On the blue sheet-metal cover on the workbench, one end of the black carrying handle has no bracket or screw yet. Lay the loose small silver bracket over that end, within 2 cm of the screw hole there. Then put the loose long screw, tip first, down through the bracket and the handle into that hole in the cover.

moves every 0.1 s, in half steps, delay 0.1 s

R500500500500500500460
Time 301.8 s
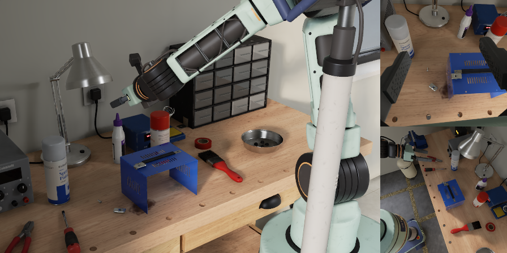C524 R460625570456548576575474560080e567546520

R500504500500504500460
R500512503497510500460
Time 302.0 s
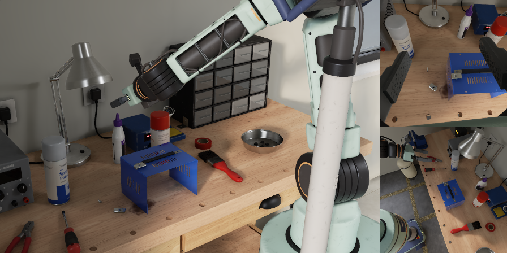C524 R460625570456548576576474560080e566546521

R499520506494520499500
R499528508492532499460
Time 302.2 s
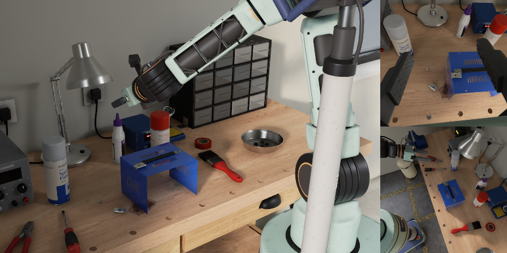C524 R460627570459549577578475557049e564547524

R499536508489542498480
R499546508487546499500
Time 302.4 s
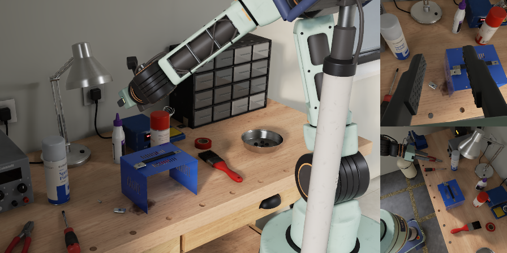C524 R460630571469551580584476548028e559549530

R497556510487548499500
R498562511487548499500
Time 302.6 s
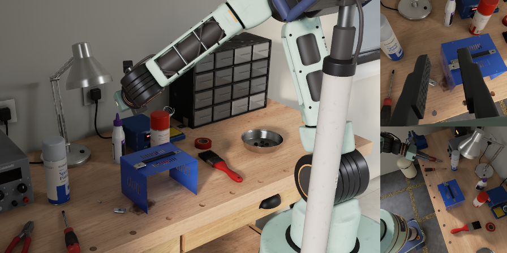C524 R460634572480555581590478537029e552553536

R497566512487548499500
R494568512487548502500
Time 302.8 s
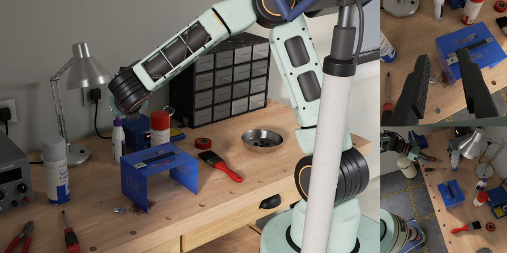C524 R459640573492558581595479525029e544558541

R494568512488548504500e421562548
R494568512488548504500
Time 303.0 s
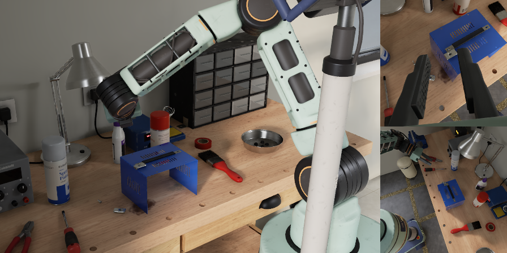C524 R459646574503561579597480512029e537563544

R494570512489546505500
R494570509489546505500
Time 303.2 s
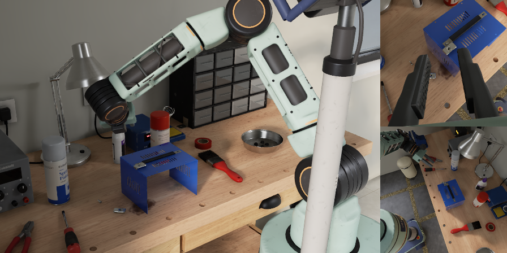C524 R458652575513564576598482498029e531569548

R494568509489546508500
R493568507489548508500
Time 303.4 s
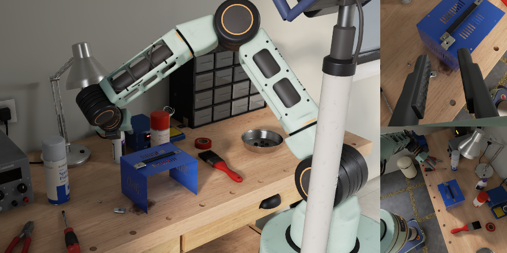C524 R458658575522566571598483486029e526574550

R493568510489548508500
R491568509490548507500e452568530
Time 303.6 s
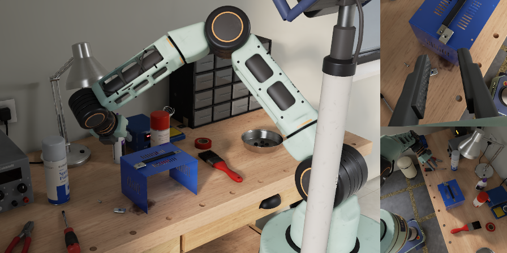C524 R457664576530569565595485472029e521579552

R491568509491546509500e458568531
R491568509493546510500
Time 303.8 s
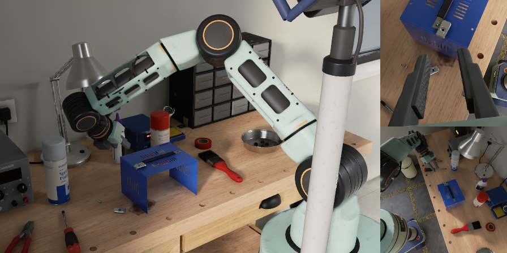C524 R456669577537572559590486459029e517585555

R491570509491546511500
R489568508494548512500
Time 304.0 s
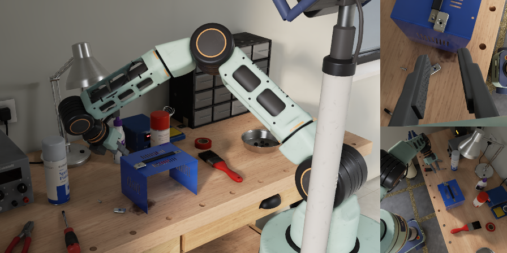C524 R455675578543574551584488447029e514590557

R490568510494548512500
R490568510494548512500
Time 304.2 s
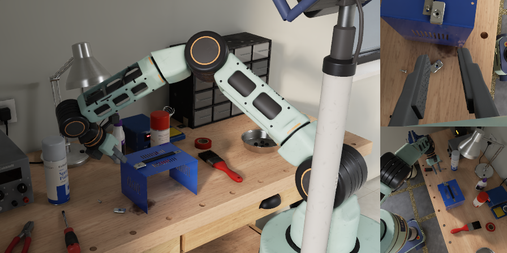C524 R454681579547577544576490436029e512596559

R490568507495546514500
R490568507497546512500
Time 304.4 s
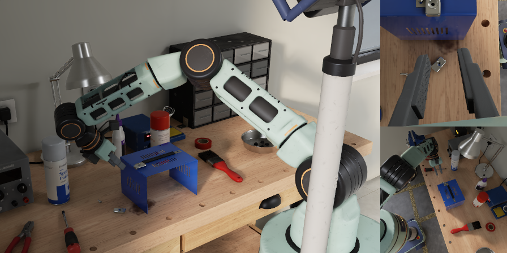C524 R454687580550579535567491426029e510601560

R490568507498546514500e485560523
R490568507498548514500e489560525
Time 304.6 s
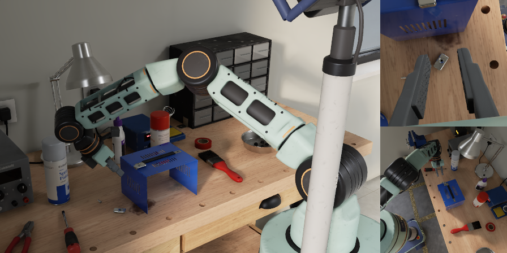C524 R453693580551581528556493418029e508606562

R490568507498548514500e493558525
R491566504499548513500e495552521
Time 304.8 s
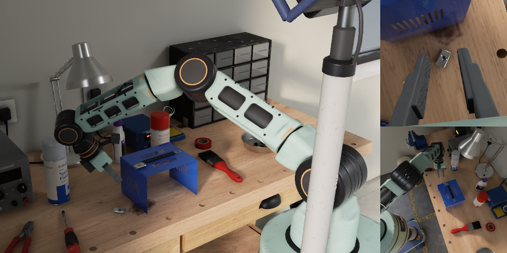C524 R452699581551584520544494410029e507611564

R493562500501546514500
R494554499502546513500
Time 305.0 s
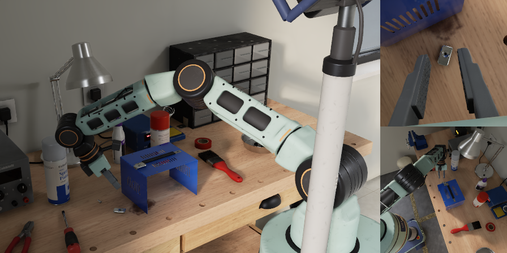C524 R451705581550585513531496405029e507615566

R497548500502548513500
R499542498502548513500
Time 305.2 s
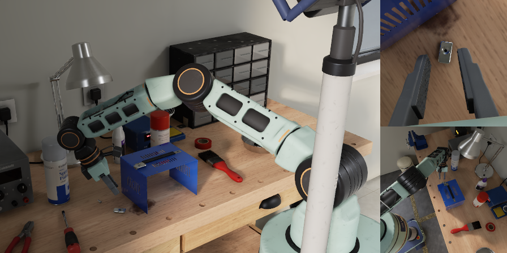C524 R451709581548587506518497402029e507618567

R499536498504544512500
R499528498504536509500
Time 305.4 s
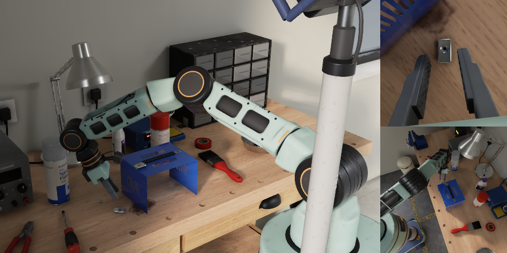C524 R450713581545589501504499400029e508619569

R500520497503524508500
R499514498501514504500
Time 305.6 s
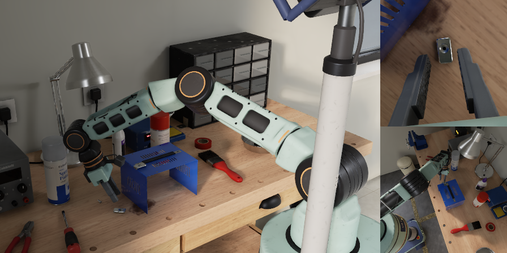C524 R450715581543590498495500400029e508620570

R500508500
hold
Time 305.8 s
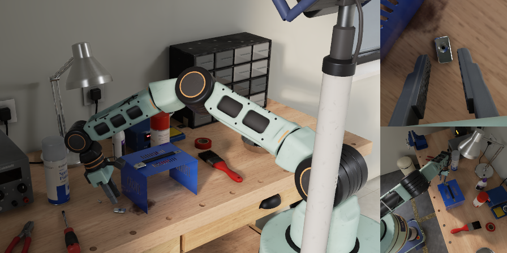C524 R450716581542590497492500400029e509620570

hold
hold
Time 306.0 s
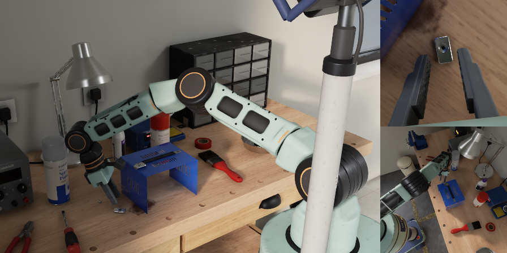C524 R450716581543590496492500400029e508621570

hold
hold
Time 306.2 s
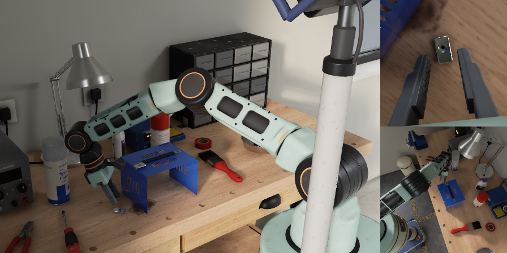C524 R450716581543590497492500400029e508621570

hold
R504500499
R506504498
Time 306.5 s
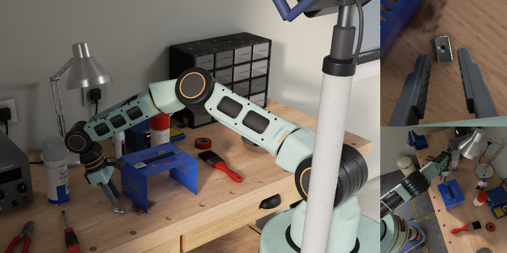C524 R450716581542590497492500400029e509620570

R507510500
R507512500
